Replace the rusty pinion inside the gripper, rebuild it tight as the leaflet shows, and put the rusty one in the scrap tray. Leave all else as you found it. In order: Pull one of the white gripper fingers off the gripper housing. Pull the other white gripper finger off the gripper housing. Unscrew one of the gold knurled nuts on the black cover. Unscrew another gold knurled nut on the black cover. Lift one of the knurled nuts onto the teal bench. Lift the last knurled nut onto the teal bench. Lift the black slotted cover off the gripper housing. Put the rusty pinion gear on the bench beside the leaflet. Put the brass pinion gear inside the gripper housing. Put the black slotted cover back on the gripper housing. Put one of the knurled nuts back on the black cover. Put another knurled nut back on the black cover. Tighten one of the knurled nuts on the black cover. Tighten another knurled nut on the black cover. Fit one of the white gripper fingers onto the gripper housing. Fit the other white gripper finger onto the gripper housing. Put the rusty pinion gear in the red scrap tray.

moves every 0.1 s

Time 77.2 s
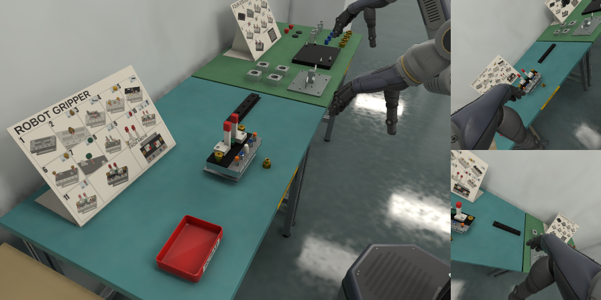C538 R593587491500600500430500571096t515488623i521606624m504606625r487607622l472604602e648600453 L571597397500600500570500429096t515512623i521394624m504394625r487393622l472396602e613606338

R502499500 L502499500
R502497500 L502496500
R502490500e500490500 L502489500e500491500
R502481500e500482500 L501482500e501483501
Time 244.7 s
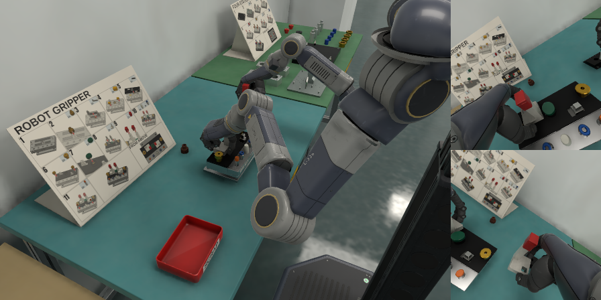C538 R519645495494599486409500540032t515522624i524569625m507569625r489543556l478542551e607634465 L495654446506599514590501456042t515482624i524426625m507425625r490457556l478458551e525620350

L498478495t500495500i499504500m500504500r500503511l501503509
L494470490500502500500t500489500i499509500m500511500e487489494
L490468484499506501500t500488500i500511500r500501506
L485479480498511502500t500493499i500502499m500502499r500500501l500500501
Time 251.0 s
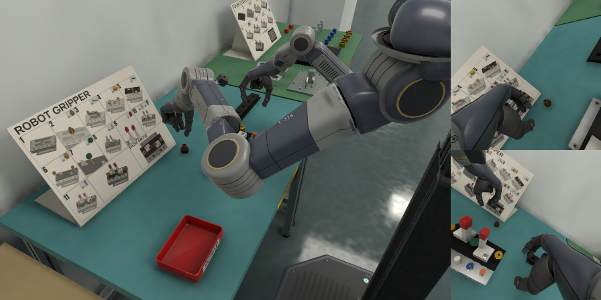C538 R524635487494599490411499546050t515514625i523579626m507580625r490541565l479539559e607634463 L466645458500600500564500423020t515471624i524436625m507436625r490460566l478461560e502598359

R526487534501500498500 L495509544500493500500
R521489528501500498500r500499501 L496521533500495501500
R515492520501499499500 L498532519501497501500
R509495509 L500532507
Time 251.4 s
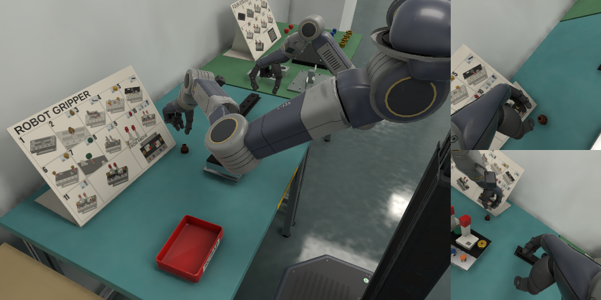C538 R532631498496599491411500545050t515514625i523579626m507580625r490540566l479539559e606634465 L464655471501600500569499428020t515471624i524436625m507436625r490460566l478461560e503598375

R503498502501500500500 L500525500
L501514498
hold
hold
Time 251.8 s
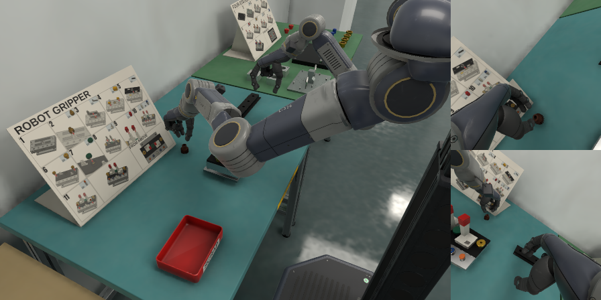C538 R532631498496600491411500545050t515514625i523579626m507580625r490540566l479539559e606634465 L464660471500600500569500428020t515471624i524436625m507436625r490460566l478461560e505601377

R501499499
L500501499
L500511498e501500503
L500521498e503503504
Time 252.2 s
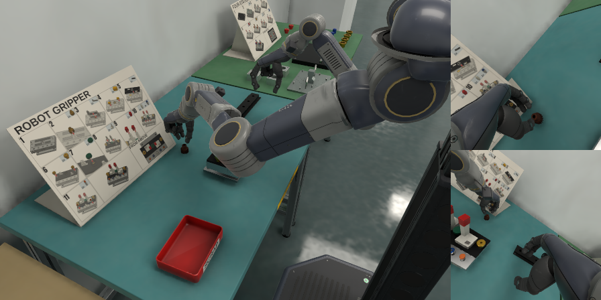C538 R532631498496600491411500545050t515514625i523579626m507580625r490540566l479539559e606634465 L464664471500600500569500428020t515471624i524436625m507436625r490460566l478461560e505601377

L501522498
L501518499
L501510499
L501503499
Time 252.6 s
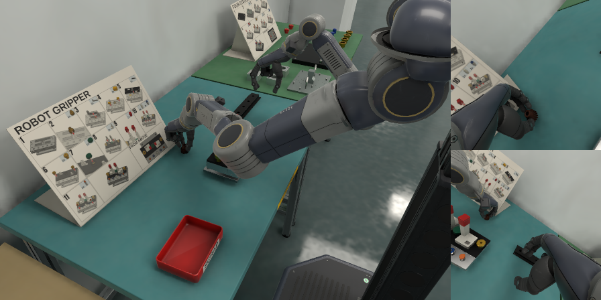C538 R532631498496600491411500545050t515514625i523579626m507580625r490540566l479539559e606634465 L464671471500600500569500428020t515471624i524436625m507436625r490460566l478461560e507603378

hold
Lt500496500i500504500m500503500
Lm500504500
Lt500496500i500505500m500504500
Lt500496500i500505500m500504500
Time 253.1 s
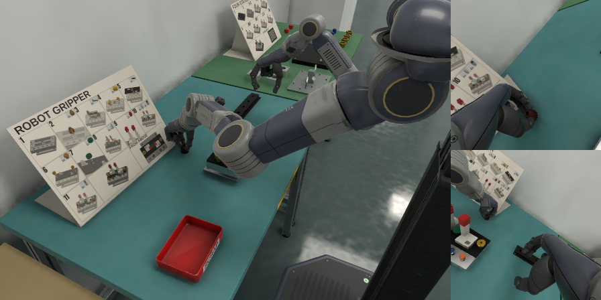C538 R532631498496600491411500545050t515514625i523579626m507580625r490540566l479539559e606634465 L464671471500600500569500428013t515467624i524440625m507439625r490460566l478461560e507603378

Li500505500m500504500
Lt500499500i500501500m499500500
Lt500494498i499502499m499502499r500500499l501500499
Lt501489496i499504498m500504498r500500497l501500497
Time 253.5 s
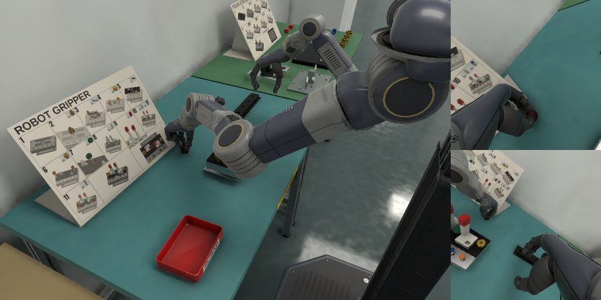C538 R532631498496600491411500545050t515514625i523579626m507580625r490540566l479539559e606634465 L464671471500600500569500428011t515467624i524441626m506441625r490460566l479461560e507603378

Lt501492497i499504498m500503498
Lt501495499m500502499r500500497l501500497
Lt501494499r500500497l501500497
Lt501494498
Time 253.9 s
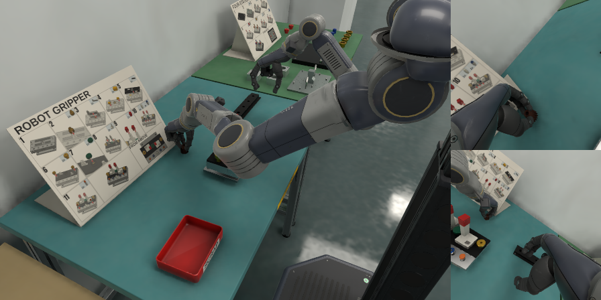C538 R532631498496600491411500545050t515514625i523579626m507580625r490540566l479539559e606634465 L464671471500600500569500428009t515465624i524441625m506441624r490460562l479461556e507603378

Lt501492498i499505499m500503499r500500497l500500498
Lr500499497l500500498
hold
L501497499r500499498l500499498
